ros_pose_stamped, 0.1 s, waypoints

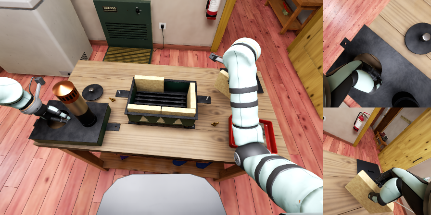R 520 -283 148, 0 0 -100, 64 -77 0, 14, tips 13 25 104, 20 52 105, 5 52 105. L 398 367 60, -9 -83 -55, -4 -55 84, 0, tips 14 -41 99, 21 -51 107, 7 -50 108. Base. Camera 119 1 599, 52 -1 -85, -1 -100 0
right_pose: {position: {x: 0.5196, y: -0.2827, z: 0.1479}, orientation: {x: 0.940, y: 0.342, z: 0.000, w: 0.001}}
right_gripper: {position: 0.0138}
right_thumb: {thumb_x: 0.0131, thumb_y: 0.0254, thumb_z: 0.1039}
right_index: {index_x: 0.0198, index_y: 0.0520, index_z: 0.1052}
right_middle: {middle_x: 0.0046, middle_y: 0.0518, middle_z: 0.1046}
left_pose: {position: {x: 0.3977, y: 0.3665, z: 0.0597}, orientation: {x: 0.879, y: -0.039, z: -0.029, w: 0.473}}
left_gripper: {position: 0.0000}
left_thumb: {thumb_x: 0.0145, thumb_y: -0.0415, thumb_z: 0.0994}
left_index: {index_x: 0.0205, index_y: -0.0511, index_z: 0.1066}
left_middle: {middle_x: 0.0066, middle_y: -0.0499, middle_z: 0.1081}
base: {forward: 0.0000, left: 0.0000, turn_left: 0.000}

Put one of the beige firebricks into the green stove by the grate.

right_pose: {position: {x: 0.5195, y: -0.2318, z: 0.2093}, orientation: {x: 0.915, y: 0.403, z: 0.000, w: 0.001}}
right_gripper: {position: 0.0006}
right_thumb: {thumb_x: 0.0149, thumb_y: 0.0422, thumb_z: 0.0979}
right_index: {index_x: 0.0184, index_y: 0.0424, index_z: 0.1020}
right_middle: {middle_x: 0.0044, middle_y: 0.0432, middle_z: 0.1009}
left_pose: {position: {x: 0.3968, y: 0.3673, z: 0.0612}, orientation: {x: 0.880, y: -0.039, z: -0.028, w: 0.473}}
left_gripper: {position: 0.0006}
left_thumb: {thumb_x: 0.0153, thumb_y: -0.0463, thumb_z: 0.0977}
left_index: {index_x: 0.0187, index_y: -0.0404, index_z: 0.1035}
left_middle: {middle_x: 0.0054, middle_y: -0.0408, middle_z: 0.1039}
base: {forward: 0.0001, left: -0.0001, turn_left: 0.000}
